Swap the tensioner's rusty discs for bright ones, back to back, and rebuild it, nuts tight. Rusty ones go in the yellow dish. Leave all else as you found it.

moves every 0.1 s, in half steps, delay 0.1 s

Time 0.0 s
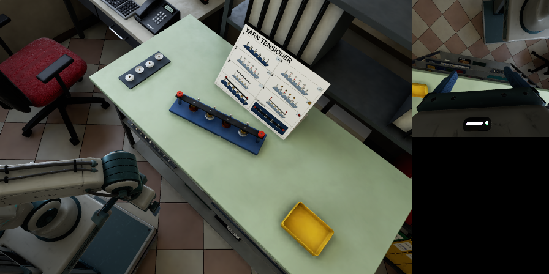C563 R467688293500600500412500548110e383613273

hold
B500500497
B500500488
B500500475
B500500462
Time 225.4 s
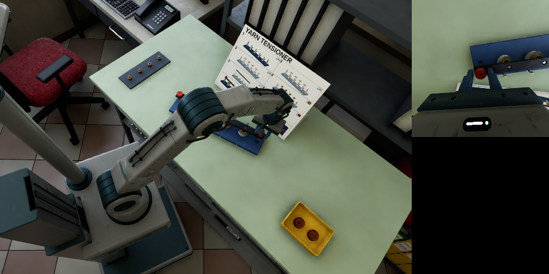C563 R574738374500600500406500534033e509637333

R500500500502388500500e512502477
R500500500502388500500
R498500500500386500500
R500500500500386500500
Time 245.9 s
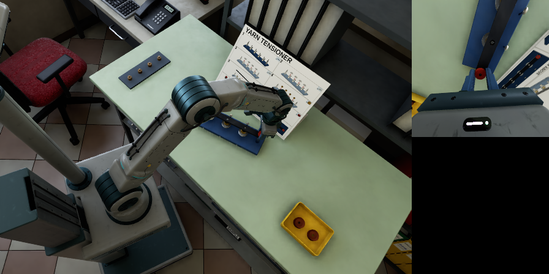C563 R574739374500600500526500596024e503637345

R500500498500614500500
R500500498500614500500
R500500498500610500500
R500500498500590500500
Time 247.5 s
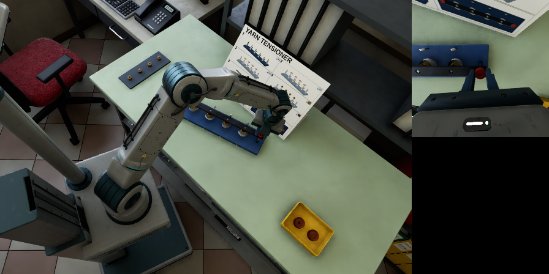C563 R574739374500600501590500457024e497641358

R502500500498520500500e495508514
R502500500500518500500
R502500500500518500500
R502500500500518498500
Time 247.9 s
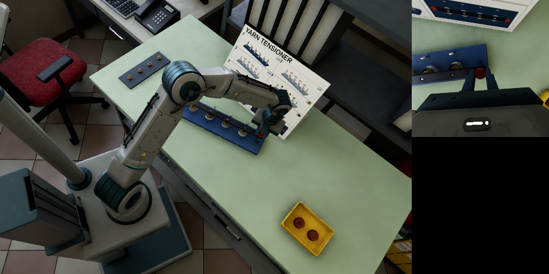C563 R574739374500600500583500444023e496642360

R502500500500520498500
R502500498500534500500
R502500498500548500500
R502500498500544500500
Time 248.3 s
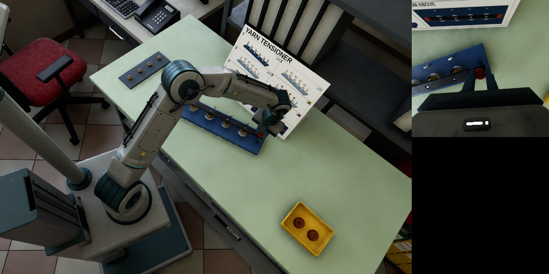C563 R574739374500600500569500427023e495643362

R500500500500488500500
hold
hold
hold
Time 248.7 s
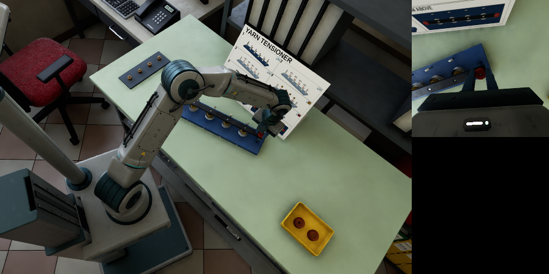C563 R574739374500600500571500430023e495643361

hold
R500500498500496500520
hold
hold
hold
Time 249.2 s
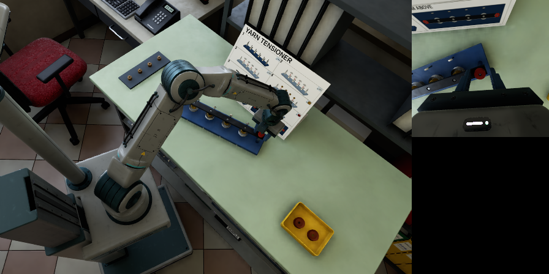C563 R574739374500600500572500431043e495643361

R500494500
R500476500
R498454500500500500518
R490426495
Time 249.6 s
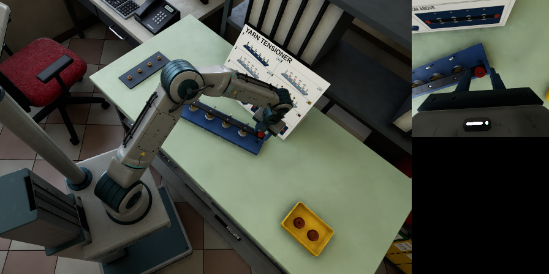C563 R574734374500600500572500431052e494641360

R479410490
R467408483
R462422480
R467444483
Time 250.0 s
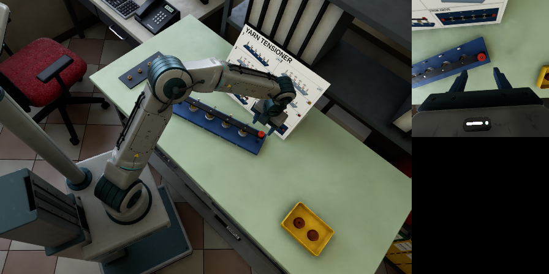C563 R568716371500600500572500431061e485631354

R481466490
R492486495
hold
hold
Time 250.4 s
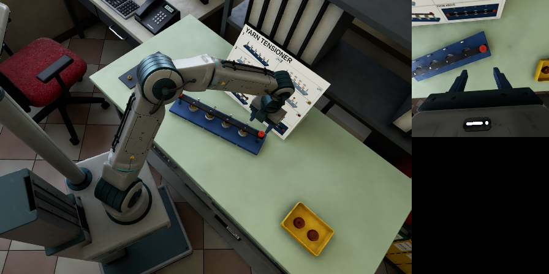C563 R565711369500600500572500431061e482629351

hold
hold
hold
hold
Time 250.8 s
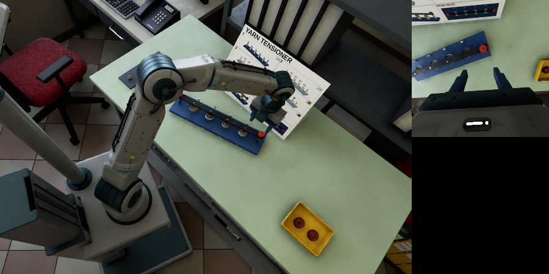C563 R565711369500600500572500431061e483629351

hold
hold
hold
hold
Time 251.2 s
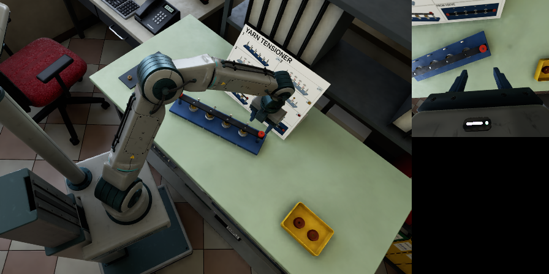C563 R565711369500600500572500431061e483629351

done
